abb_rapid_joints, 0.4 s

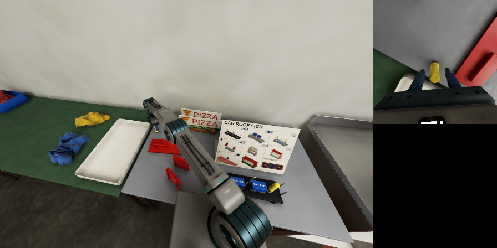R joints -39 79 3 29 -3 73 98, 616 467 64, 0 0 -100, -84 -55 0, 50. Torso joints 590. Base. Camera 3 159 782, 68 8 -73, 11 -99 0
MoveAbsJ [-39.3,79.0,2.9,28.5,-2.7,72.5,97.5], vmax, fine, tool0;
g_MoveTo 50.4;
Set_torso [590.3];
Set_base [0.0,0.0,0.0];

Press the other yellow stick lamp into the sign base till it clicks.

MoveAbsJ [-39.3,79.3,2.9,27.9,-2.7,72.9,97.5], vmax, fine, tool0;
g_MoveTo 0.0;
